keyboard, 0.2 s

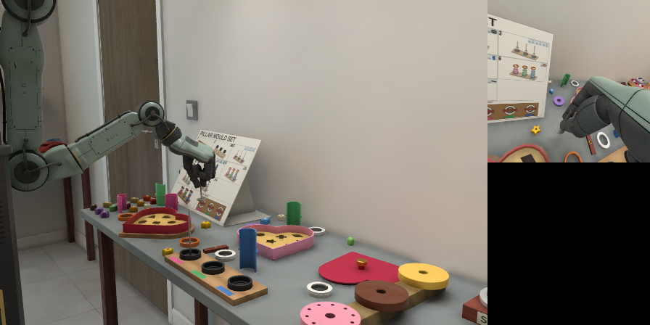R -130 296 1333, 4 96 26, 100 -4 -1, 0, tips 20 43 149, 23 62 150, 8 52 85, -13 49 76. Base. Camera 1262, 0 17 98, 100 1 0

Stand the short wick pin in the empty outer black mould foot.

> d15 f6 s42
